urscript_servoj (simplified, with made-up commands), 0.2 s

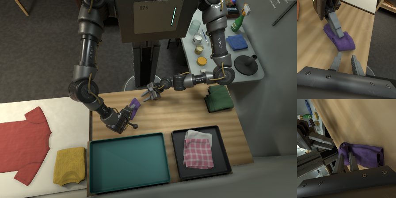R joints 71 19 -132 68 -38 55 -89, 379 -161 838, -67 48 -57, 47 -33 -82, 16. L joints 55 16 -114 106 -11 -31 -118, 327 -83 850, 9 -69 -72, -99 -13 1, 31. Torso joints 865. Base. Camera 734 -165 1831, -37 11 -92, 16 99 5
right: servoj([1.2477, 0.3370, -2.3104, 1.1784, -0.6680, 0.9590, -1.5546])
right: rq_move(217)
left: servoj([0.9652, 0.2775, -1.9955, 1.8417, -0.1942, -0.5462, -2.0593])
left: rq_move(183)
set_torso([0.865])
set_base([0.000, 0.000, 0.0000])

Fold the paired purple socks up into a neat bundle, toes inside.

right: servoj([1.2719, 0.3345, -2.3311, 1.1512, -0.6760, 1.0043, -1.5693])
